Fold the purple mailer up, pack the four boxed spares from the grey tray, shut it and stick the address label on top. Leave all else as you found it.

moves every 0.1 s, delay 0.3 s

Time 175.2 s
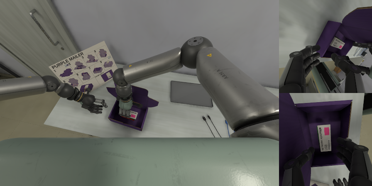C560 R481668318499600496471496404060t500460645i523538647m500538646r477538646e546562324 L440666321559581494580443518030t500525645i523477647m500477647r477477646e363559277 E500560

R506499504500498500500 L506499500500498500500 B495512490
R506499505500498500500 L506499501500498501500 B494512489
R506500504500498500500 L506499501500498500500 B494513489
R506499504501498500500 L506499500500498500500 B494513489
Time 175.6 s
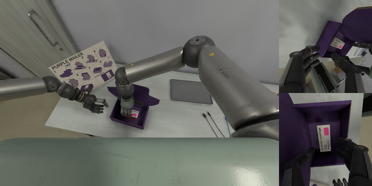C560 R482668320500600496473496404060t500460645i523538647m500538646r477538646e548562325 L441666321559581496580443520030t500525645i523477647m500477647r477477646e363559277 E500560

R507499504501497500500 L507499501500497500500 B493514488
R506499505500497500500 L506499502500497500500 B493514488
R507499505500498500500 L507499501500498500500 B493515488
R507499505500498500500 L507499501500498500500 B493515488
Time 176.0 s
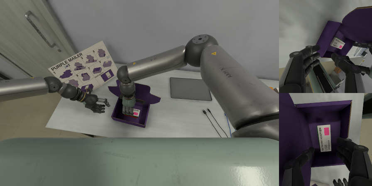C560 R485668322500600496477496403060t500460645i523538647m500538646r477538646e549561325 L444666322559581497579443523030t500525645i523477647m500477647r477477646e363560278 E500560

R507500505500497500500 L507499502501497500500 B493515487
R507499505500497500500 L507499501501497500500 B493515487
R507499505500497501500 L507500501500497500500 B493516487
R507499505500498501500 L507499502500497500500 B492516487
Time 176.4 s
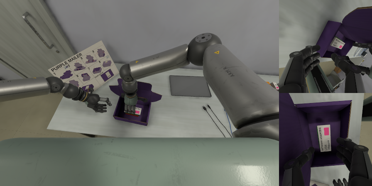C560 R488668325500600496481496402060t500460645i523538647m500538646r477538646e552560326 L447666323559581500578443526030t500525645i523477647m500477647r477477646e364560278 E500560

R506500506500498500500 L506499502500497501500 B492515487
R506499506500497500500 L506499501500498501500 B493515487
R507499505500497500500 L507499502500498500500 B493515487
R507500506500498500500 L507499503500497500500 B493515487
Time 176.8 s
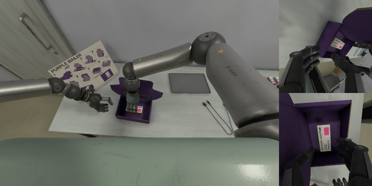C560 R490668327500600496484496401060t500460645i523538647m500538646r477538646e554559325 L449666324558581502577444529030t500525645i523477647m500477647r477477646e364561279 E500560

R506499506500498500500 L506499502500497500500 B493515487
R506499506501497500500 L506499501500498500500 B493515488
R506499505501497500500 L506499501501498500500 B493514488
R505499504500498500500 L506499501501497500500 B494514488
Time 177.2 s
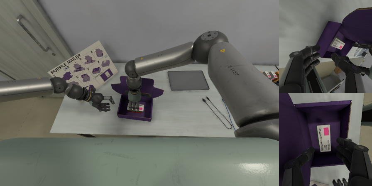C560 R492668330500600496488496401060t500460645i523538647m500538646r477538646e555558325 L451666326558581504576444532030t500525645i523477647m500477647r477477646e365562281 E500560

R506499505500498500500 L507499502500497500500 B494514488
R505500505500498500500 L506499502500498500500 B494513489
R505500505500498500500 L505500502500498500500 B494512490
R504499504500498500500 L505499501500498500500 B494512490
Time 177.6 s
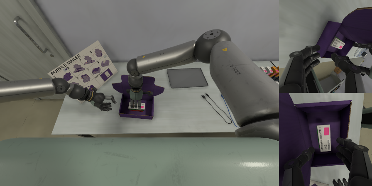C560 R494668333500600496493496400060t500460645i523538647m500538646r477538646e557557326 L454666327558581507574443535030t500525645i523477647m500477647r477477646e366563281 E500560

R505499504500498500500 L505499501500498500500 B494511490
R505499504500498500500 L505499501 B495511491
R504499504500498500500 L505499501500498500500 B495510492
R503499504 L504499502 B496509492
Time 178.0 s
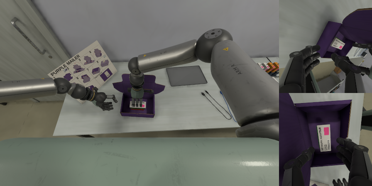C560 R496668336501600496496496400060t500460645i523538647m500538646r477538646e557557326 L456666328558581509573443538030t500525645i523477647m500477647r477477646e366563282 E500560

R503499503500499500500 L504499501500499501500 B496508492
R504499503 L504499501500499501500 B496508493
R504499502500499500500 L503499501500498500500 B496507494
R503499501501498500500 L502499500 B497506495
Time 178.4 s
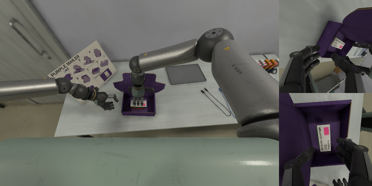C560 R497668337501600496497496400060t500460645i523538647m500538646r477538646e558557326 L457666329558581509573444539030t500525645i523477647m500477647r477477646e367564283 E500560

R502499501 L503499500 B498505496
R502499502 B498504497
L502500500501499500500 B498504497
R502500500 L502499500
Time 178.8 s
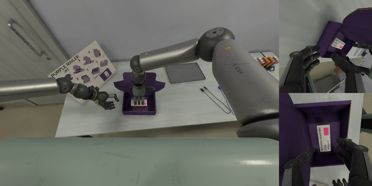C560 R498668339501600496500496400060t500460645i523538647m500538646r477538646e558556326 L458666330558581510572443540030t500525645i523477647m500477647r477477646e367564284 E500560

R502499499 B500502498
L501499499
hold
hold
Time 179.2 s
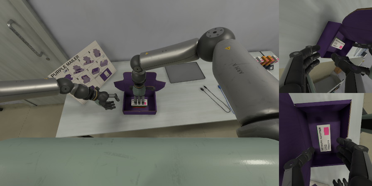C560 R498668339501600496499496400060t500460645i523538647m500538646r477538646e558556326 L458666330558581512572443540030t500525645i523477647m500477647r477477646e367564284 E500560

hold
R510474498501500509500t500501500i500499500m500499500r500499500 L497490512489492500500
R519448498503500519500t500504500i500498500m500498500r500498500 L493482527477485499500
R526438499503500523500t500515498i500492500m500493500r500493500 L494477534473482499500
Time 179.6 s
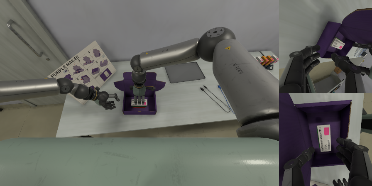C560 R498667339499600496500496400060t500460645i523538647m500538646r477538646e558556326 L458666330558581510571444542030t500525645i523477647m500477647r477477646e367564284 E500560

R525441498502499522500t500503500i500497500m500497500r500497500 L494479531473483499500
R522440498503499522500t500503500i500495500m500495500r500495500e576483465 L490479531473483499500
R520439499503499523500t500503500m500498500r500498500e570486458 L488480531473482499500
R519444507502499522500t500514497i500492499m500493499r500493499 L490480531474483499500
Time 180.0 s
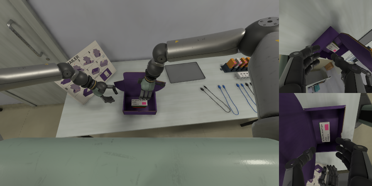C560 R506644339471596501500501400048t500468644i523533647m500534646r477534646e592546318 L454658342558581495557464574030t500525645i523477647m500477647r477477646e372561292 E500560

R518450519501500522500t500502500i500498500m500498500r500498500 L490480531474483499500
R513467536500499519500t500501501i500496500m500496500r500496500 L491481531474483500500
R507485548499499515500t500501501m500499500r500499500 L491482529475484500500
R497508538499499510500t500513497i500493499m500494499r500493499 L495489518485490500500
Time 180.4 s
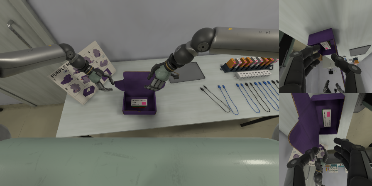C560 R515617346439579505500506400038t500474643i523529646m500530646r477530646e618542301 L449648358564574477530503595030t500524645i523477647m500477647r477477646e383560305 E500560

R490524522500500506500t500501500i500498500m500498500r500498500 L498495507
R488530506t500502501i500496501m500497501r500496501e487515512
R488529498t500501502i500495501m500496501r500496501
R492520497m500492500r500492500 L499499496500500500500
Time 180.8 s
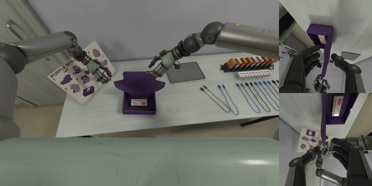C561 R513620359429571503501504400030t500479643i523525646m500526646r477526646e616548302 L447645364567569472518522596030t500524645i523477647m500477647r477477646e395559312 E500560

R497513499t500505500i500494500m500490500r500489500
R499506500t500505500i500494500m500488500r500489500
Rt500505500i500494500m500496500r500495500
Rt500505500i500494500m500495500r500495500 L501499498
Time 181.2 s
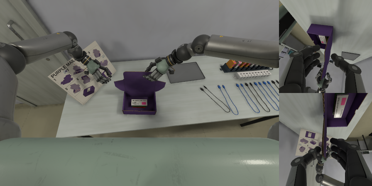C560 R510631360429570503500505400021t500480645i523519647m500518646r477518647e613553306 L447645364567569472518522596030t500524645i523477647m500477647r477477646e395559313 E500560

Rt500505500i500495500m500497500
Rt500505498i500496499m500496499r500496499
Rt500501500m500499500r500499500
Rt500503499i500497499m500499499r500498499
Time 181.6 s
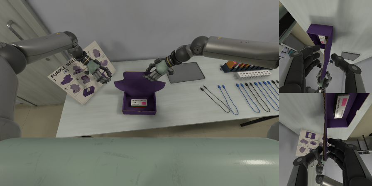C560 R510631359429570503500505400010t500485645i523513647m500513647r477512647e613553306 L447645364567569472518522596030t500524645i523477647m500477647r477477646e395559313 E500560

Rt500508497i500495498m500496498r500495498
Rt500501500i500498500m500498500r500497500
Rt500502501m500497501r500497501
Rt500496502i500501501r500498502
Rm500497500r500496500
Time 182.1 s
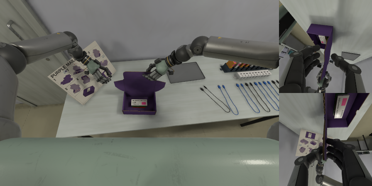C560 R510631359429570503500505400003t500489643i523510646m500510645r477509645e613553306 L447645364567569472518522596030t500524645i523477647m500477647r477477646e395559313 E500560

Rm500495500
Rt500511495i500494498m500495498r500494497
Rt500524488i500487494m500490495r500489494
R500499498501500500500t500532481i500483492m500485492r500485492
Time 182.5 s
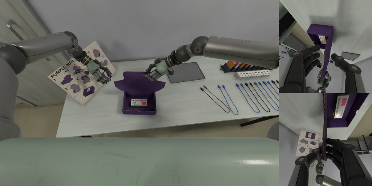C560 R510631359429570503500505400002t500487645i523511647m500506647r477505647e613553306 L447645364567569472518522596030t500524645i523477647m500477647r477477646e395559313 E500560

R500499495509500500500t500529482m500485492r500485492
R500500492519500500500i500485493m500484492r500484492
R501502486530500500500
R500504482539500501500
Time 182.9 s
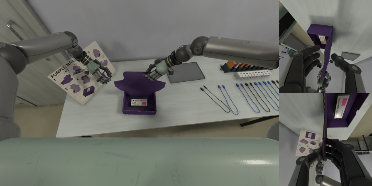C560 R510631358429570510500514401000t500491644i523508646m500506646r477504646e614553304 L447645364567569472518522596030t500524645i523477647m500477647r477477646e395559313 E500560

R500508481541500501500i500483492r500486492e521527472
R500511482540500501500e513534476
R500515484540500500500e506543479
R501520485540501500500r500488494e495552484
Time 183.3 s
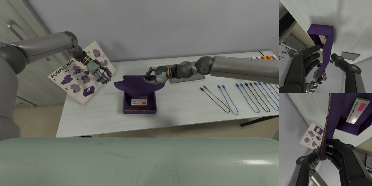C560 R509632354429557540500558418000t500491644i523509646m500506646r477502645e624561294 L447645364567569472518522596030t500524645i523477647m500477647r477477646e395559314 E500560

R502524489538501500500e486554490
R502526492535501500500e478553495
R501528497532502500500e472551497
R501527500530502500500i500488494m500487493e469547498
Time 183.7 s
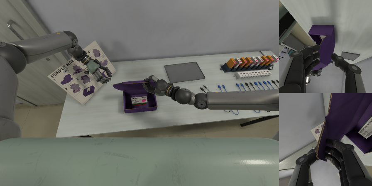C560 R510639348428521566500595469000t500490644i523506645m500504645r477502645e624579287 L447644365567569472518522596030t500524645i523477647m500477647r477477646e395559314 E500560

R501524503528501500500i500490495r500484492
R501522505526501500500
R501518506521501500500i500493497m500486493r500480490
R501516506516501500500
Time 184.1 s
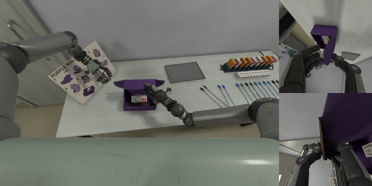C560 R510647348429494570500600508000t500490644i523503644m500504645r477506646e612598286 L447645364567569472518522596030t500524645i523477647m500477647r477477646e396559314 E500560

R501511504510500500500
Ri500495497r500478488
R501500496491500500500
R501493491480500501500
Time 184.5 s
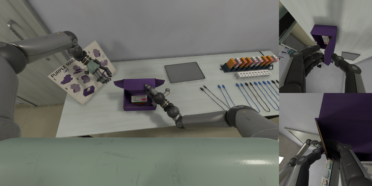C560 R510651351429475566500594535000t500490644i523501644m500504646r477507647e601610284 L447644364567569472518522596030t500524645i523477647m500477647r477477646e396559314 E500560

R501487489473500501500i500496498r500477487
R501483490470499500500t500526485i500496498m500488494r500480490e535458505
R501481493470499500500t500511495i500498499m500495498r500492497e532456505
R501481497472499500500t500499500i500499500m500501500r500501501e525460504
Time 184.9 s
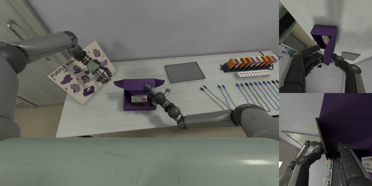C560 R510648349430491571500599513000t500490644i523502644m500504646r477507647e610601284 L447644364567569472518522596030t500524645i523477647m500477647r477477646e396559314 E500560

R500483500476499500500i500499499r500502501
R500485501481500501500i500498499m500499499
R500489501487500501500i500498499m500499500
R501493500492499500500t500501499i500498499m500500499r500502500
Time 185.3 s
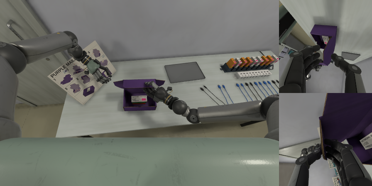C560 R510640348430522567500595469001t500487645i523505645m500506646r477507647e622584286 L447644364567569472518522596030t500524645i523477647m500477647r477477646e395559313 E500560

R506494496496499500500t500497499i500502499m500504500r500505500
R515494491t500492499i500510500m500511500r500510499
R532491482499500499500t500487500i500516501m500514501r500512500
R548488474496499499500t500488500i500516501m500513500r500511499
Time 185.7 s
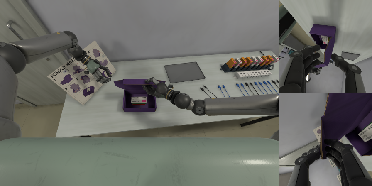C560 R511637348429529565499591459002t500486645i523506645m500506646r477509647e625578285 L447644364567569472518522596030t500524645i523477647m500477647r477477646e395559313 E500560

R553492481486498499500t500493501i500510502m500508501r500507500
R551500495473497498500t500498501i500503501
R546506509464495496500t500501500
R541512518459495495500t500502500m500501500e497476517
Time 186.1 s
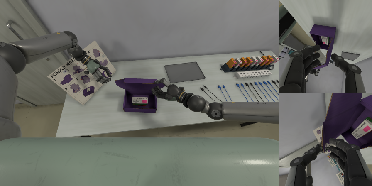C560 R529634340429536561501586450028t500475644i523522646m500520646r477521646e637566269 L447644364567569472518522596030t500524645i523477647m500477647r477477646e395559313 E500560

R535512527457496495500t500501500i500501500e485481545
R523510533460496495500i500501500
R513509534464495496500m500501500r500501500
R506506530470496497500
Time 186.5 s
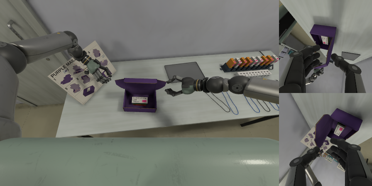C560 R548640347429568520510538408029t500476645i523522647m500522647r477522647e637555272 L447645364567569472518522596030t500524645i523477647m500477647r477477646e395559314 E500560

R502504526475497497500e451495561
R500505524478497497500e444498558
R500504525480497498500e435502554
R499502518486498499500e447504538
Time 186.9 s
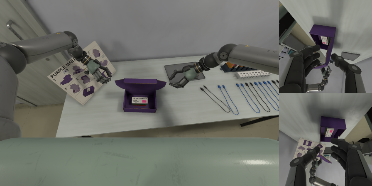C560 R552643359431571485516495401029t500476645i523523647m500523647r477523647e620552298 L447644364567569472518522596030t500524645i523477647m500477647r477477646e395559313 E500560

Re475503516
hold
R501499497
hold
